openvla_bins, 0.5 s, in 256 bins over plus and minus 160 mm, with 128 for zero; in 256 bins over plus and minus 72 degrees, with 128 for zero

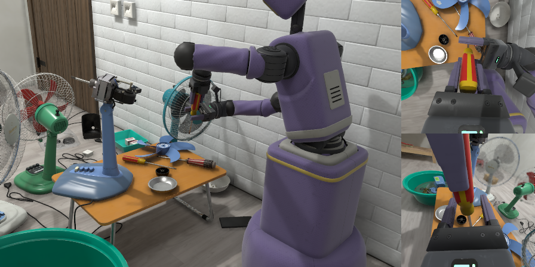R -39 -77 1551, -89 15 -44, -42 -63 65, 46. L -16 -127 1516, -18 76 62, 89 -15 44, 29. Camera 1053, 3 -92 -39

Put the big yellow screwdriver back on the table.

127 128 128 128 128 128 1 128 128 128 128 128 128 1
